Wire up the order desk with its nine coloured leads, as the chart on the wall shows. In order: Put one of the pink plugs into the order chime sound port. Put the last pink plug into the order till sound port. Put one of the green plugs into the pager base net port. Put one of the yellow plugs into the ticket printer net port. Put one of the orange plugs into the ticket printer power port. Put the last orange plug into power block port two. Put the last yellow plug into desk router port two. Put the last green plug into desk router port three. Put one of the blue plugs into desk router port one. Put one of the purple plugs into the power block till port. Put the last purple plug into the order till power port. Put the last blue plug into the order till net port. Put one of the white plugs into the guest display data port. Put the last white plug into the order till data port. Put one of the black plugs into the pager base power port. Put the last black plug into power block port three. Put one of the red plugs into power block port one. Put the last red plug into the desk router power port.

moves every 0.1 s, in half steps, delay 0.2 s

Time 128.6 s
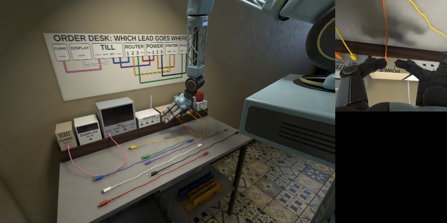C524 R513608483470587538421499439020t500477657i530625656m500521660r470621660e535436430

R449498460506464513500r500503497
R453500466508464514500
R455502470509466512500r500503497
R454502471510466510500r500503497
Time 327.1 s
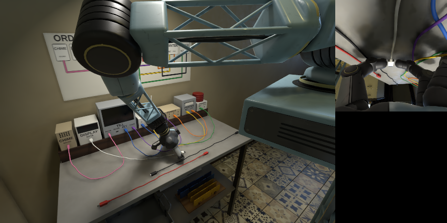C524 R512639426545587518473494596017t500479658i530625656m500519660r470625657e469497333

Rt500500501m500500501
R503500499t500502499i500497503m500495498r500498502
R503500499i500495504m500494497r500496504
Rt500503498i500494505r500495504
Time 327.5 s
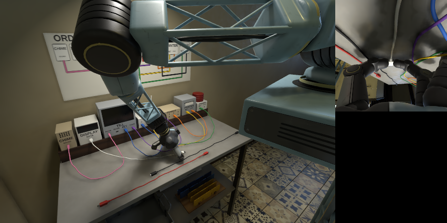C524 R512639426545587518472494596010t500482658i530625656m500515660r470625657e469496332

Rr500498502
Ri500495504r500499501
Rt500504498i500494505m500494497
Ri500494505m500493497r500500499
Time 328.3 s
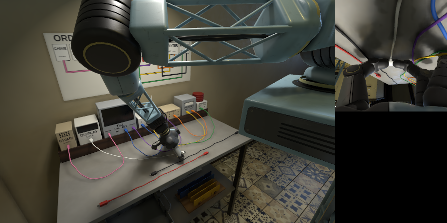C524 R512639426545587519472493596009t500482658i530621660m500514660r470618662e470496332

Rt500507496i500492506m500489494r500497502
Rt500508496m500488494r500497502
hold
Rm500486493r500496503
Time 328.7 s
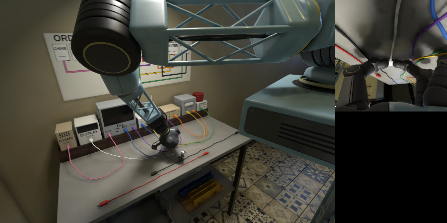C524 R512639426545587519473493596008t500482658i530620661m500514660r470614665e470496332

Rt500509495m500485492r500496502
hold
Rt500510494i500492506m500484491r500497502
hold
Rt500511494m500482490r500498502
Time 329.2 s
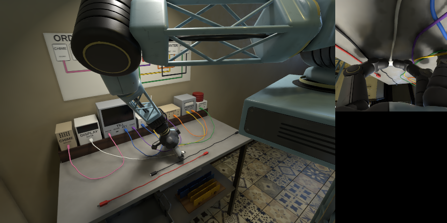C524 R512639426545587519473493596008t500482658i530619661m500514660r470609668e470496332

hold
Rt500512493m500481489r500498501
Rt500513493m500480488
hold
Rt500514492m500479487r500497501
Rm500478486r500497502
Rt500515491m500477485r500497502
hold
Rt500516490m500476484r500497501
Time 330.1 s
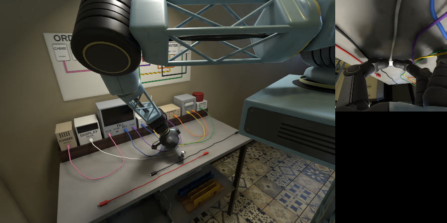C524 R512639426544587519473493596008t500483659i530619662m500514661r470604672e470496332

hold
Rt500517490m500474483r500497501
hold
Rt500518489m500473482r500498501
hold
Rt500518488i500492506m500471480r500497501
hold
Rt500519487i500507494r500509496
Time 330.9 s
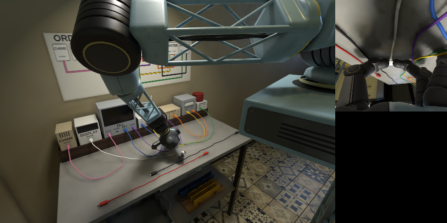C524 R512639426544587519473493596008t500483659i530619662m500514661r470597675e470496332

Ri500514487r500517490
Ri500514487m500470479r500516490
Rt500519488r500516489
Ri500499501r500512491
Ri500496504r500510492
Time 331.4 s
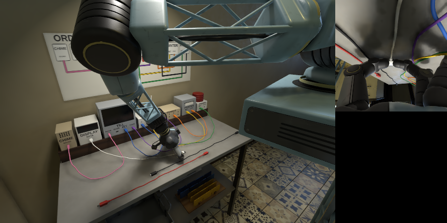C524 R512639426545587519472494596008t500483659i530631650m500514661r470612666e470496332

Ri500496504r500507494
hold
hold
hold
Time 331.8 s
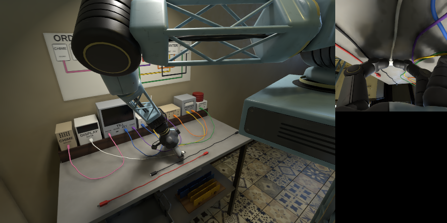C524 R512639426545587518472494596008t500483659i530626656m500514661r470625656e469496332

R500480500
R496454500
R482426499500492500500e505446471
R471414497498482499500e508436461
R461422496498472499500e511436456
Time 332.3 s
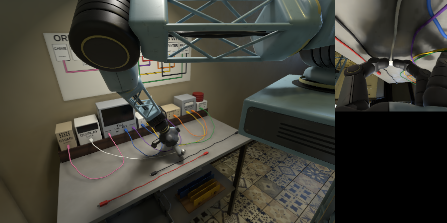C524 R512634425545587518472494596008t500483659i530625657m500514661r470627655e470492332

R458440497498466499500
R454454496501464498500
R453462494501464498500
R451472493498464499500
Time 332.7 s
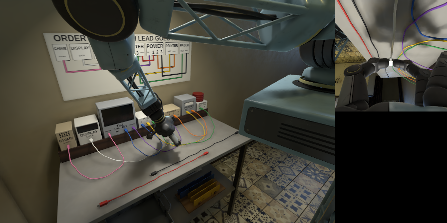C524 R504619425541588525455495589008t500483659i530625657m500514661r470627655e472478324

R452478496498464499500
R454484496500464500500
R453486494500464500500
R455488495501464498500e509474489
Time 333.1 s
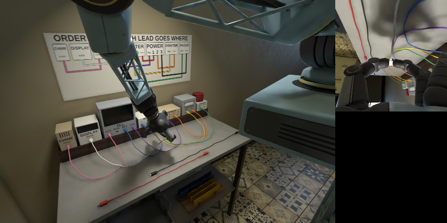C524 R494612424533588534433496574008t500483659i530625657m500514661r470627655e474470318

R456490496498464499500e507474495
R456492496498464499500e508468507
R456494496500464500500e508466514
R456496496500464500500
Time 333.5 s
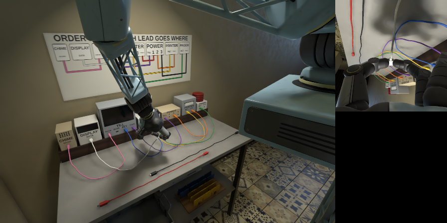C524 R484610423524588541416497554008t500483659i530625657m500514661r470627655e476464316

R456496496500464500500
R455498497500464500500
R457500498498464499500
R456498500498464499500
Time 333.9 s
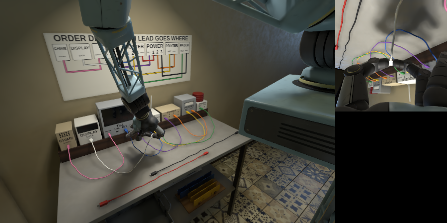C524 R474609422513588546404498529008t500483659i530625657m500514661r470627655e478457320

R454498499500464500500
R454500499500464500500
R453502501500464500500
R451504504500464500500
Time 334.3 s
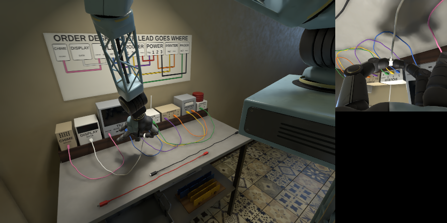C524 R464608422501588548400500503008t500483659i530625657m500514661r470627655e479451328

R449504508500464500500
R446506510498464499500
R444508514498464499500
R439512523499464502500
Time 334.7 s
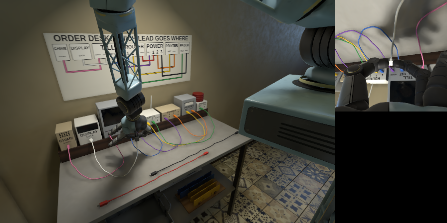C524 R453609423489588546403501476008t500483659i530625657m500514661r470627655e480447338

R436518528499466502500
R434526538499476502500
R441530542499486502500
R458528541
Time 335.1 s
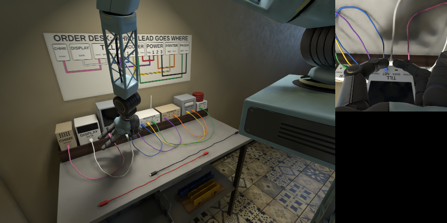C524 R440612427478588542413501452008t500483659i530625657m500514661r470627655e481448352

R474522533499498502500
R489512519
hold
R500500500500500500500
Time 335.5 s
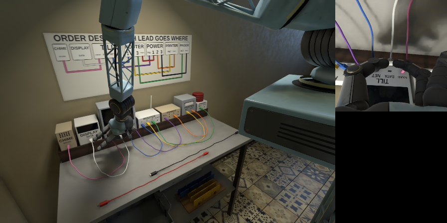C524 R430618435476588540416501446008t500483659i530625657m500514661r470627655e479455362

hold
hold
R498496508
R493492517
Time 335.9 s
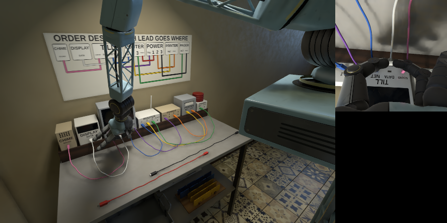C524 R429618436475588540416501446008t500483659i530625657m500514661r470627655e479456362

R486490524
R482492527
R483494525
R490496522
